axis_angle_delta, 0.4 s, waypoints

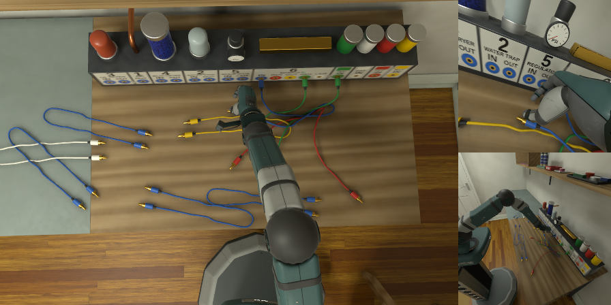R 678 273 42, 4 34 -94, 100 -4 3, 14, tips 15 27 124, 15 67 126, 6 44 75. Base. Camera 366 235 1276, 13 2 -99, 19 -98 1

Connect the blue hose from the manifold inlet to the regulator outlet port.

position: -2.1 -1.8 0.2; rotation: 0.65 -0.03 -0.76 6.2; gripper: 1.5; thumb: 0.0 0.0 0.0; index: 0.0 0.1 0.0; middle: 0.0 0.0 0.0
base: 0.0 0.0 0.0
